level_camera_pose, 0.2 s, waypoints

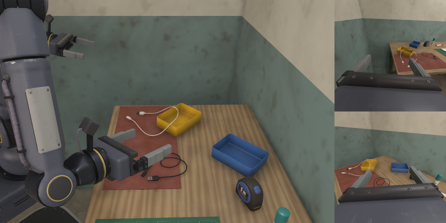R -43 394 486, 70 15 70, 72 -16 -68, 110. L -307 370 1012, 98 19 -10, -11 5 -99, 110. Camera 577, 0 54 84, 100 -1 0
R489599372570515570572484432110 L423593503598519490489505401110

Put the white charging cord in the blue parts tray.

R489598372 L423592503
